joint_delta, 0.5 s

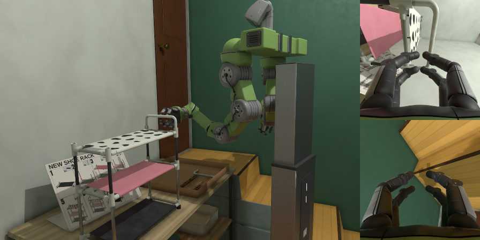R joints 62 -25 67 66 152 93 18, 315 -632 991, 23 -44 -87, 34 87 -35, 24, tips 19 -20 146, 18 20 147, -18 20 147, -18 -20 146. L joints -14 -21 56 80 -36 -145 -54, 396 358 1197, -13 99 -8, -4 8 100, 5, tips 18 12 144, 18 -9 142, -18 -9 143, -18 8 143. Torso joints 819. Base. Camera -553 1263 1373, 67 -73 -14, -74 -68 -3

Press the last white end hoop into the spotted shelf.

R501500500500501500500501t500500500i500500500m500500500r500500500 L462541468488663557588515t500506503i500491504m500491504r500510504 B500500500
